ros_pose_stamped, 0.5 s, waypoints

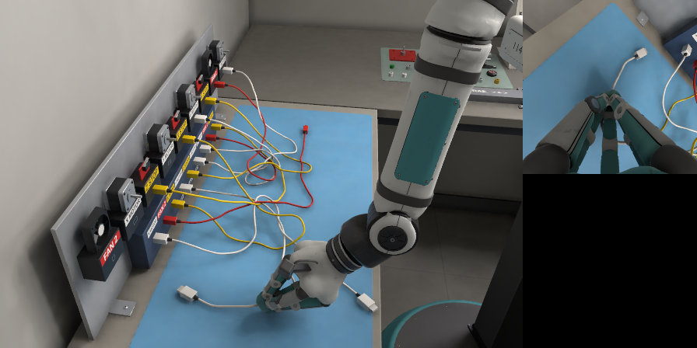R 641 175 34, 68 -15 -72, -41 -89 -21, 0, tips 0 -8 150, 8 -4 151, 5 5 151, -5 6 151, -8 -4 151. Camera 723 708 688, -10 -80 -59, -99 14 -1
pose: {position: {x: 0.6413, y: 0.1753, z: 0.0344}, orientation: {x: -0.895, y: 0.239, z: -0.377, w: 0.019}}
gripper: {position: 0.0000}
thumb: {thumb_x: 0.0000, thumb_y: -0.0081, thumb_z: 0.1498}
index: {index_x: 0.0082, index_y: -0.0035, index_z: 0.1512}
middle: {middle_x: 0.0050, middle_y: 0.0053, middle_z: 0.1506}
ring: {ring_x: -0.0047, ring_y: 0.0064, ring_z: 0.1507}
little: {little_x: -0.0081, little_y: -0.0044, little_z: 0.1513}

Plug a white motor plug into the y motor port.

pose: {position: {x: 0.6138, y: 0.1743, z: 0.0313}, orientation: {x: -0.890, y: 0.223, z: -0.396, w: 0.027}}
gripper: {position: 0.0488}
thumb: {thumb_x: 0.0000, thumb_y: 0.0228, thumb_z: 0.1279}
index: {index_x: -0.0334, index_y: 0.0104, index_z: 0.1198}
middle: {middle_x: -0.0205, middle_y: -0.0283, middle_z: 0.1193}
ring: {ring_x: 0.0205, ring_y: -0.0283, ring_z: 0.1190}
little: {little_x: 0.0334, little_y: 0.0110, little_z: 0.1191}
